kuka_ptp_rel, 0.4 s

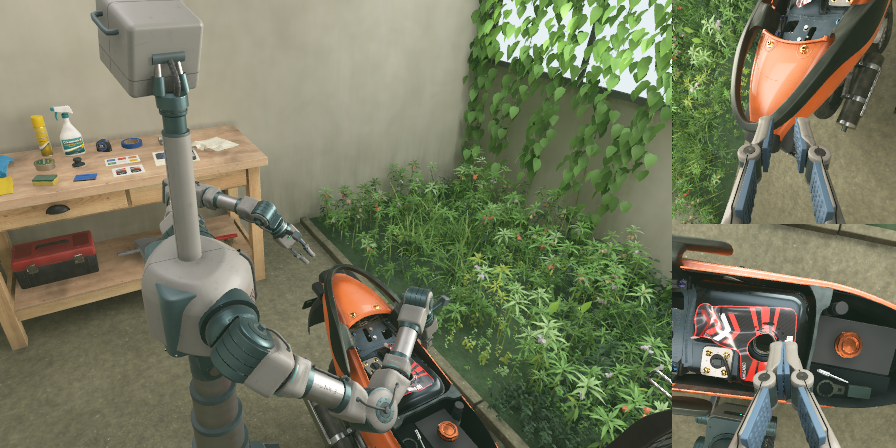R joints 48 21 -39 88 -144 93 24, 608 -150 333, 35 7 -94, 21 -98 0, 0. L joints 41 86 -48 139 -120 52 -21, 421 284 433, 58 -28 -77, -81 -25 -52, 20. Torso joints 380. Base. Camera -150 -883 1332, 43 74 -51, 87 -48 4

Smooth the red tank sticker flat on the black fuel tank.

R: PTP_REL {A1 2.92, A2 2.78, A3 -4.56, A4 1.01, A5 3.42, A6 -2.00, A7 3.21}
R: GRIP(0.1)
L: PTP_REL {A1 -4.86, A2 0.29, A3 5.50, A4 0.73, A5 -0.62, A6 -0.08, A7 0.38}
SET_torso({t1 -34.0})
